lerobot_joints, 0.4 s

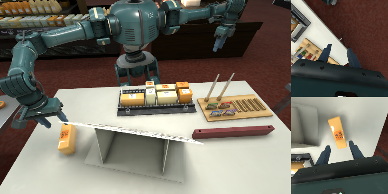R joints 96 68 -97 78 -87 90 -164, 483 -472 146, -1 1 -100, -10 -99 -1, 57. L joints 103 95 -83 122 100 -108 -130, 301 420 231, 0 1 -100, -36 93 1, 49. Torso joints 417. Base. Camera 868 -210 595, -66 20 -73, 31 95 -2
{"right_j1.pos": 96.4, "right_j2.pos": 67.7, "right_j3.pos": -96.9, "right_j4.pos": 78.2, "right_j5.pos": -86.9, "right_j6.pos": 89.9, "right_j7.pos": -163.7, "right_grip.pos": 52, "left_j1.pos": 103.3, "left_j2.pos": 94.9, "left_j3.pos": -82.7, "left_j4.pos": 122.4, "left_j5.pos": 100.1, "left_j6.pos": -108.1, "left_j7.pos": -130.0, "left_grip.pos": 44, "t1.pos": 417.3, "forward.pos": 0.0, "left.pos": 0.0, "turn_left.pos": 0.0}

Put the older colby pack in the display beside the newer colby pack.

{"right_j1.pos": 93.5, "right_j2.pos": 65.2, "right_j3.pos": -97.4, "right_j4.pos": 74.3, "right_j5.pos": -87.6, "right_j6.pos": 86.3, "right_j7.pos": -167.8, "right_grip.pos": 52, "left_j1.pos": 103.3, "left_j2.pos": 94.9, "left_j3.pos": -82.7, "left_j4.pos": 122.4, "left_j5.pos": 100.1, "left_j6.pos": -108.1, "left_j7.pos": -130.0, "left_grip.pos": 44, "t1.pos": 417.4, "forward.pos": 0.0, "left.pos": 0.0, "turn_left.pos": 0.0}
